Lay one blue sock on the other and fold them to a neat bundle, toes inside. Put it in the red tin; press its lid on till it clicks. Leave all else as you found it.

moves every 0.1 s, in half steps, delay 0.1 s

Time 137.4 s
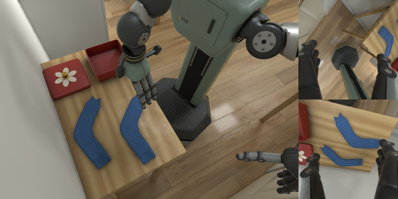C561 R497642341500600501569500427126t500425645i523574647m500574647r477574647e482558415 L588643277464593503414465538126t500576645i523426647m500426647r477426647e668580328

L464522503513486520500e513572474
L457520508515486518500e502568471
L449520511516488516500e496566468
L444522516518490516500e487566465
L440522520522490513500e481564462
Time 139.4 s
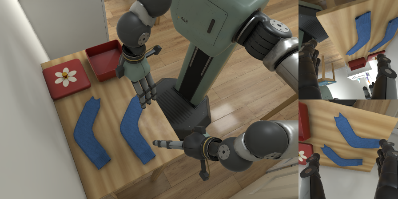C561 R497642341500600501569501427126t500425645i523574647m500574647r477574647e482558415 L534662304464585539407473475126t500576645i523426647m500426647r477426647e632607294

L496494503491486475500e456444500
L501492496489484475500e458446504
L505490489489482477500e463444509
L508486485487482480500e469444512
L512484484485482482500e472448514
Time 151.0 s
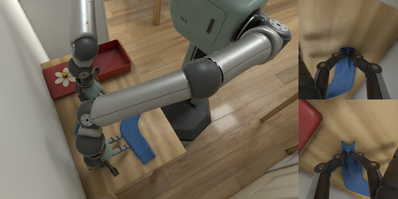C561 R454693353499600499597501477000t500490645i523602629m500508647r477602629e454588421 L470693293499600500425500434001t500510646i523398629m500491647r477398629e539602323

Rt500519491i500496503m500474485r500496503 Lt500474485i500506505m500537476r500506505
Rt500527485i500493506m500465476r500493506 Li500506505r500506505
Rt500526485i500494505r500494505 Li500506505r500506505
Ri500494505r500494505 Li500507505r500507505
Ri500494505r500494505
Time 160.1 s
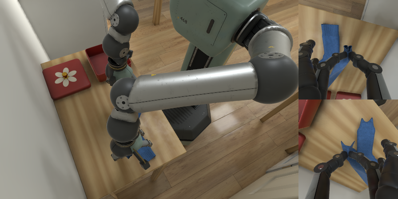C561 R485671356500600500594500467000t500490645i523577645m500507646r477577645e460575422 L494670295500600500419500441000t500509645i523423645m500492646r477423645e566580309

R539538507 L541540507
R540542509 L539544507
R538544509 L539546507
R537546507e506522473 L537546507
R535546507 L535544507
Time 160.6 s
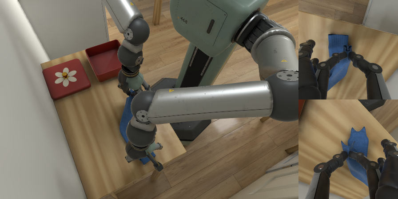C561 R495682358500600500594500467000t500490645i523577645m500507646r477577645e460581417 L504682296500600500419500442000t500509645i523423645m500492646r477423645e575585302

R531540506 L533540508
R525534507 L527532506
R515518506 L515518504
hold
R500498502
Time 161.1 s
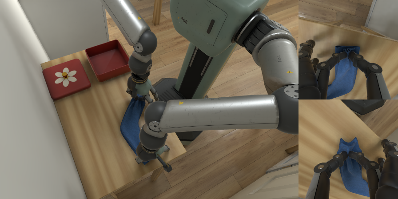C561 R502692359500600500594500467000t500490645i523577645m500507646r477577645e462587411 L512692297500600500419500441000t500509645i523423645m500492646r477423645e580589298

hold
hold
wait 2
R498500502
hold
L498500502
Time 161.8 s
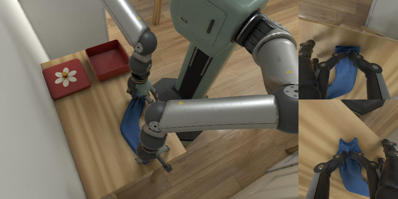C561 R502692359500600500594500467000t500490645i523577645m500507646r477577645e462587411 L512692297500600500419500441000t500509645i523423645m500492646r477423645e580589298

R500498502
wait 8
Rt500524486i500501499m500467478r500501499 Lt500476486i500499500m500535477r500499500
Rt500513492i500509496m500480487r500509496 Lt500487492i500491496m500522487r500491496
Rt500496498i500514492m500501497r500514492 Lt500504498i500483491m500500497r500483491
Rt500487500i500518489m500514500r500518489 Lt500514500i500483489m500487500r500483489
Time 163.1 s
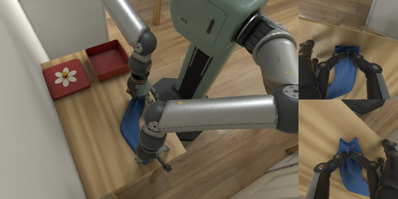C561 R502692358500600500594500467000t500490645i523579644m500507646r477579644e462587411 L511692297500600500419500441000t500509645i523420644m500492646r477420644e580589298

Rt500485501i500513491m500516501r500513491 Lt500515500i500488492m500485501r500488492
Rt500487501i500510493r500510493 Lt500513501i500495496m500486502r500495496
Rt500494501i500507495m500506501r500507495 Lt500506500i500495496m500494501r500495496
Rt500498500i500505496r500505496 Lt500502500
R500492502i500503497r500503497 L502490502i500496497r500496497
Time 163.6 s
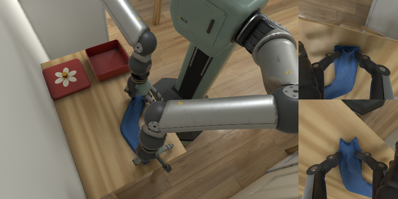C561 R502692358500600500594500467028t500476645i523599632m500522646r477599632e462587411 L511692297500600500419500441029t500524645i523403634m500478647r477403634e580589298

R500476502m500499500 L500464502i500496496r500496496
R500458500500494500500t500499500m500501500 L500438502t500499500i500496496r500496496
R497446494500474500500 L502418498e512458515
R494446485498452500500t500498500m500502500 L505414493e512456517
R493462479498434500500 L505430489e508466513
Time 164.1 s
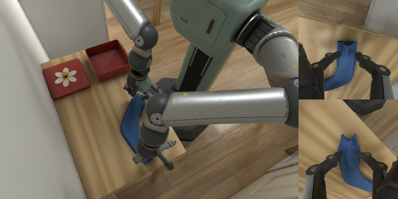C561 R501684358500600500597500475029t500476645i523602629m500523647r477602629e463582413 L512680297500600500419500441029t500524645i523401633m500477647r477401633e583583300

R491480475500426502500t500497500m500502500 L504454485e503482508
R490490471500422502500 L506468481e503488506
R490496471500420500500m500502500 L508470481e503488506
R490500471500420500500t500498500m500502500 L510472481e503490506
R488506471498422500500t500498500m500502500 L509476479500500500500e503492504
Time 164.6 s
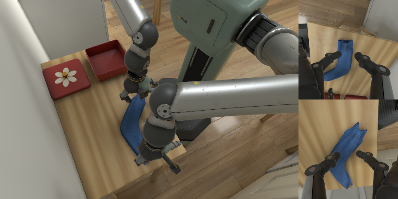C561 R499679350500600500590500543035t500473645i523602629m500525647r477602629e468575411 L513667292500600500419500442028t500523645i523401633m500477647r477401633e586577302

R488510469498420500500t500497500m500502500 L509478475
R488514467498420500500m500502500 L508480473
R490516467500422502500t500497500m500503500e533498473 L510482472
R490516469500426502500t500498500m500502500e535498473 L511482474
R491512477498438500500t500498500m500502500e525500478 L509484479
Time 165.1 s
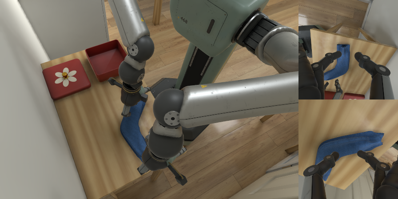C561 R496682341500600500537500593041t500470645i523602629m500528647r477602629e476574405 L515662285500600500419500442028t500523645i523401633m500477647r477401633e587575303

R492508485498454500500 L506488485
R495502495498478500500
R500500500
R500498502500500500500 L500498502
hold
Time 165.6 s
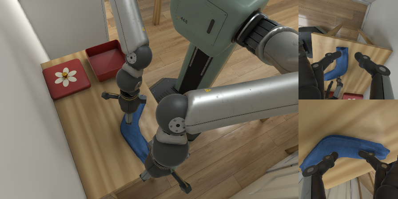C561 R494684336500600500503500600044t500468645i523602629m500530647r477602629e480573402 L517660281500600500419500442028t500523645i523401633m500477647r477401633e588574303

hold
R502522502 L501498504
R502542502
R500542502
R500530502498500500500
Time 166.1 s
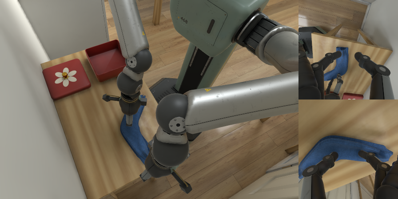C561 R494689336500600500503500600044t500468645i523602629m500530647r477602629e479576401 L517660281500600500419500442028t500523645i523401633m500477647r477401633e588574303

R500514502
hold
hold
hold
hold
R501502504
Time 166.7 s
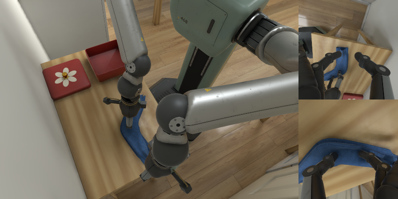C561 R494693336500600500503500600044t500468645i523602629m500530646r477602629e479579399 L517660281500600500419500442028t500523645i523401633m500477647r477401633e588574303

Rm500501500
R500502502t500499500
R500504502
Rm500501501
Rt500501500m500500501
Rt500505500m500496501
hold
Rt500505500m500495500
Rt500505500m500495500
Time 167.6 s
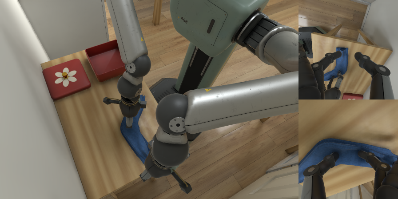C561 R494693336500600500503500600040t500471645i523602629m500529646r477602629e479579399 L517660281500600500419500442028t500523645i523401633m500477647r477401633e588574303

Rt500505500m500495500
R500502502t500505500m500496500
Rt500505500m500496500
Rt500505500m500496500
R501504504t500505500m500496500
Rt500505500m500496500
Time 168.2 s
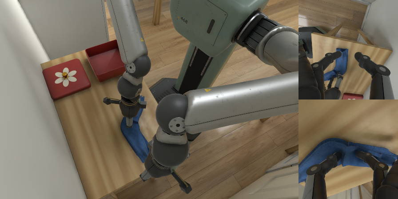C561 R494693336500600500503500600028t500477645i523602629m500523646r477602629e479579399 L517660281500600500419500442028t500523645i523401633m500477647r477401633e588574303

Rt500505500
Rt500505500m500496501
Rt500505500
Rt500504500m500496500
Rt500504500m500495500
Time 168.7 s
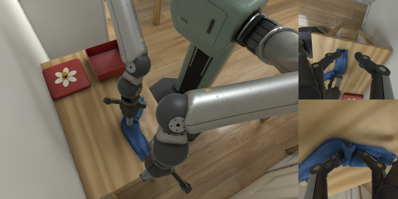C561 R494693336500600499503501600018t500483645i523602629m500519646r477602629e478579399 L517660281500600500419500442028t500523645i523401633m500477647r477401633e588574303

Rt500504500
Rt500504500m500496500
Rt500504500m500496500
R501502504t500504500m500496500
Rt500504500m500496500
Rt500505500m500496500
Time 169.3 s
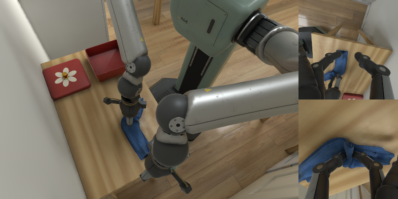C561 R494693336500600499503501600006t500489645i523602629m500513646r477602629e478579399 L517660281500600500419500442028t500523645i523401633m500477647r477401633e588574303

R501504504t500505500m500495500
Rt500500499
Rt500509496i500499501m500486494r500499501
Rt500519490i500497503m500472485r500497503
R500504502t500526485i500495504m500464476r500495504
Ri500494505m500465477r500494505
Ri500494505m500465478r500494505
Ri500494505r500494505
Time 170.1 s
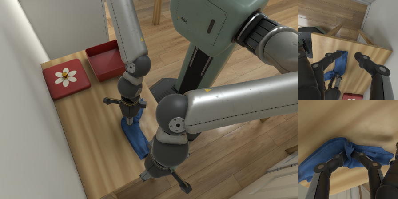C561 R494693336500600499503501600002t500491645i523598633m500510646r477598633e478579399 L517660281500600500419500442028t500523645i523401633m500477647r477401633e588574303

Ri500493505r500493505
Ri500493504r500493504
Ri500493504r500493504
R499502504i500493504r500493504
Ri500493504r500493504
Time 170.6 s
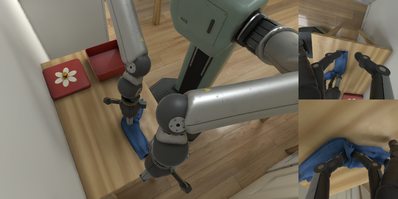C561 R494693336500600499503501600002t500491645i523588639m500510646r477588639e478579399 L517660281500600500419500442028t500523645i523401633m500477647r477401633e588574303

Ri500493503r500493504
Ri500494503r500494503
Ri500496502r500495502
R501496504
R501470504
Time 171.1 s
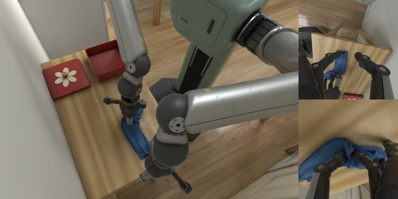C561 R494693336500600499503501600002t500491645i523579644m500510646r477579644e478579399 L517660281500600500419500442028t500523645i523401633m500477647r477401633e588574303

R497442506500500502500
R490422517501500508500
R486418528502500516500
R477418539501500522500
R472424546501500524500
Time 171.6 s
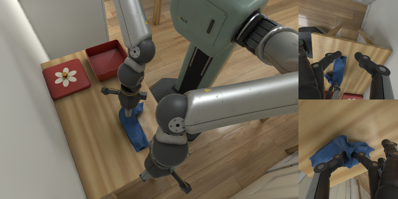C561 R492678339494600500503500600002t500491645i523578645m500510646r477577645e481568405 L517660281500600500419500442028t500523645i523401633m500477647r477401633e588574303

R470426546501500526500e539442535
R470428546502500528500e545444534
R470428548502500528500e543448535
R472430546503500526500
R475440540503500522500
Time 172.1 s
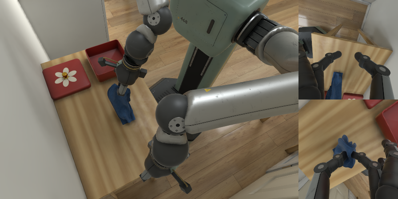C561 R484658351470595500503501600002t500491645i523578645m500510646r477577645e491552416 L517660281500600500419500442028t500523645i523401633m500477647r477401633e588574303

R482454531502500518500
R490476517
hold
hold
hold
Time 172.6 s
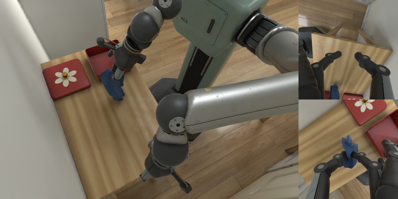C561 R479648357458591502503499600002t500491645i523578645m500510646r477577645e496546422 L517660281500600500419500442028t500523645i523401633m500477647r477401633e587574303

hold
hold
hold
hold
hold
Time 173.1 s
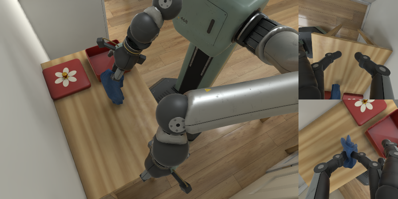C561 R479648357458591502503499600002t500491645i523578645m500510646r477577645e496546422 L517660281500600500419500442028t500523645i523401633m500477647r477401633e588574303

hold
hold
hold
hold
hold
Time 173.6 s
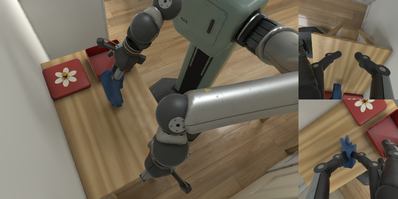C561 R479648357458591502503499600002t500491645i523578645m500510646r477577645e496546422 L517660281500600500419500442028t500523645i523401633m500477647r477401633e588574303

hold
hold
hold
hold
hold
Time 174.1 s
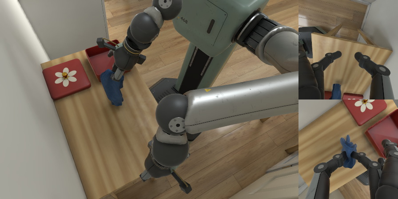C561 R479648357458591502503499600002t500491645i523578645m500510646r477577645e496546422 L517660281500600500419500442028t500523645i523401633m500477647r477401633e588574303

hold
hold
hold
hold
hold
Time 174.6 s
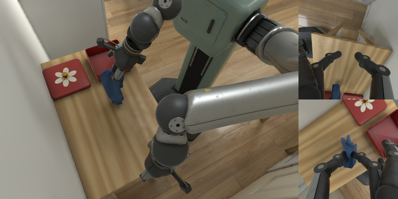C561 R479648357458591502503499600002t500491645i523578645m500510646r477577645e496546422 L517660281500600500419500442028t500523645i523401633m500477647r477401633e588574303

hold
hold
hold
hold
hold
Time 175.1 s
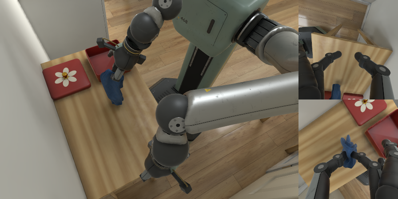C561 R479648357458591502503499600002t500491645i523578645m500510646r477577645e496546422 L517660281500600500419500442028t500523645i523401633m500477647r477401633e588574303

R499516492
R499534480
R500542470
R499542464
R499540464
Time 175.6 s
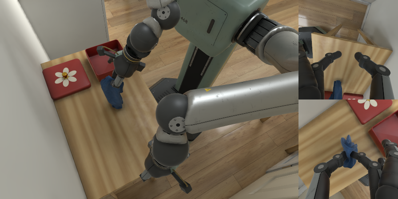C561 R479654353458591502503499600002t500491645i523578645m500510646r477577645e496550416 L517660281500600500419500442028t500523645i523401633m500477647r477401633e588574303

R499538462e496540454
R499536462e482550454
R499538462e476558453
R499540460e488554455
R499538464e503546459
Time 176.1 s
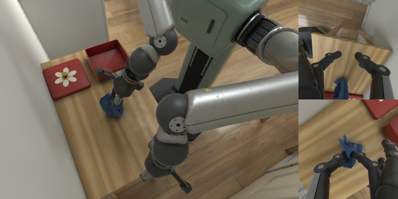C561 R479665342458591502503499600002t500491645i523578645m500510646r477577645e493562403 L517660281500600500419500442028t500523645i523401633m500477647r477401633e588574303

R501536476e496542468
R501536492e483540478
R500530518e473524495
R502526542
R501526552
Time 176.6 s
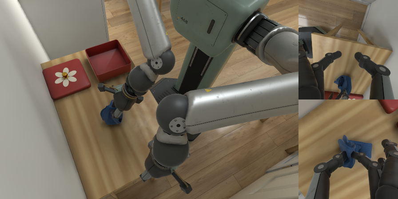C561 R479676337458591502503499600002t500491645i523578645m500510646r477577645e490572397 L517660281500600500419500442028t500523645i523401633m500477647r477401633e588574303

R503532552
R502532544
R501528536
R501516524
hold
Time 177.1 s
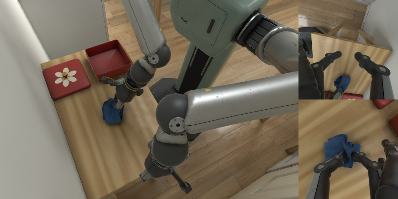C561 R479684349458591502503499600002t500491645i523578645m500510646r477577645e484573400 L517660281500600500419500442028t500523645i523401633m500477647r477401633e588574303

hold
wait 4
Rt500524486m500466479r500501500
Rt500513492i500508496m500478488r500508496
Rt500497498i500514492m500498497r500518490
Rt500487500i500518489m500510500r500518489
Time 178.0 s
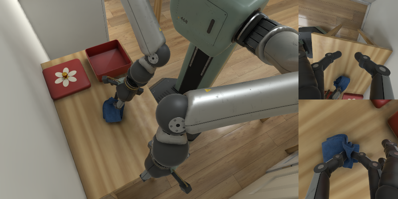C561 R479684350458591502503499600002t500491645i523579644m500510646r477580644e483573400 L517660281500600500419500442028t500523645i523401633m500477647r477401633e588574303

Rt500487500i500514491m500512501r500513491
Rt500487501i500510493m500513502r500510492
Rt500494500i500507494m500505501
Rt500498500i500505496
R500490502t500501500m500499500
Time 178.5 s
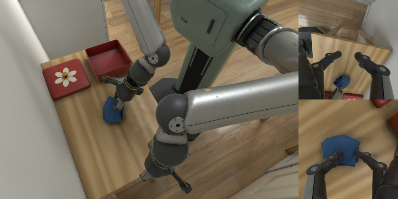C561 R479684350458591502503499600028t500476645i523599632m500522647r477601631e483573400 L517660281500600500419500442028t500523645i523401633m500477647r477401633e588574303

R500468502498504498500m500499500
R498452502494514497500
R498452498483538490500
R497466492476558483500
R497476490475568481500
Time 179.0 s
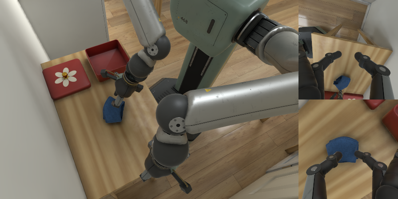C561 R479676349461592502517505598026t500477645i523603629m500521646r477602629e481569404 L517660281500600500419500442028t500523645i523401633m500477647r477401633e588574303

R497484490477570481500e468514518
R499486490479570481500
R499486492481572480500
R497488492485572482500e480508513
R497490492487572481500e485504510
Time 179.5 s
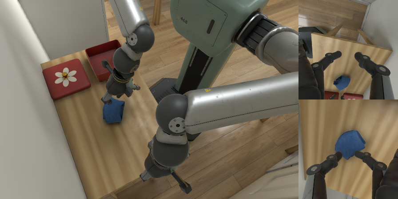C561 R479672346480598501575515565026t500477645i523603629m500521646r477602629e471573410 L517660281500600500419500442028t500523645i523401633m500477647r477401633e588574303

R499488490489572481500e479516509
R499490492491568481500e473526510
R497492494496556484500e478524505
R498494498498540488500e486516502
R498496500499520494500
